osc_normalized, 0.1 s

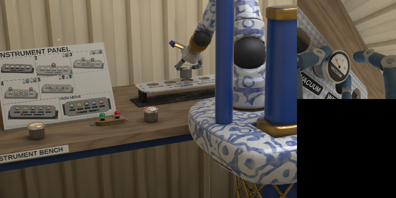R 600 -12 142, 83 -7 -56, 21 -88 42, 50, tips 0 -38 147, 19 11 143, -34 20 147. Base. Camera -1226 776 554, 91 -31 -28, -33 -94 -4

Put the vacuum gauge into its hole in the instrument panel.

[0.002, -0.013, -0.021, 0.001, 0.000, -0.007, 0.51, 0.000, 0.000, 0.000, 0.000, 0.000, 0.000, 0.000, 0.000, 0.000, 0.000, 0.000, 0.000]
